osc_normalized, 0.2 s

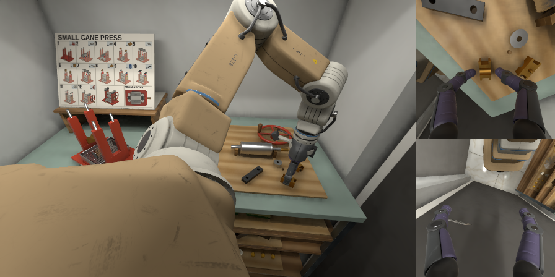R 347 -215 298, 0 0 -100, 0 100 0, 126, tips 0 -74 146, 0 74 147. L 369 432 40, 0 0 -100, 73 68 0, 36, tips 0 26 146, 0 -26 146. Base. Head 80 36. Camera 47 88 479, 14 79 -59, 99 -17 0

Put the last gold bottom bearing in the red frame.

[-0.001, -0.002, 0.000, 0.000, 0.000, 0.000, -1.00, 0.000, 0.000, 0.000, 0.000, 0.000, 0.000, 0.001, 0.001, -0.055, 0.011, 0.005, -0.002, 0.47, 0.000, -0.013, 0.000, 0.000, 0.019, 0.000, 0.000, 0.000, 0.000, 0.000, 0.000]
